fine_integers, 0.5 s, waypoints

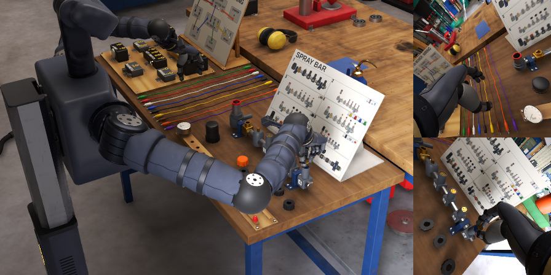R 617 -216 973, 4 2 -100, 86 51 4, 10, tips 15 33 124, 24 58 126, 6 59 125, -10 41 62, -21 40 56. L 496 327 1062, 0 0 -100, -98 -18 0, 60, tips 15 -9 124, 24 -84 125, 6 -85 126, -10 -40 66, -21 -39 60. Base. Camera -232 -1348 1985, 35 76 -55, 89 -45 -5
61705,-21630,97301,15468,27065,543,1041,1536,3279,12444,2423,5770,12571,620,5870,12497,-983,4085,6226,-2131,4007,5649,49619,32705,106195,-24144,20075,-43,6035,1466,-896,12441,2394,-8398,12538,589,-8465,12550,-1027,-4021,6618,-2123,-3947,5979,0,0,0

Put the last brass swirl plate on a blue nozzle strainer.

61759,-21601,96102,15477,27058,540,0,1536,3479,12444,2373,5570,12570,612,5792,12444,-995,4109,6285,-2102,4007,5649,49621,32719,106190,-24149,20076,-42,6012,1473,-904,12443,2391,-8416,12538,586,-8470,12546,-1032,-4022,6607,-2174,-3930,5924,-14,-1,1
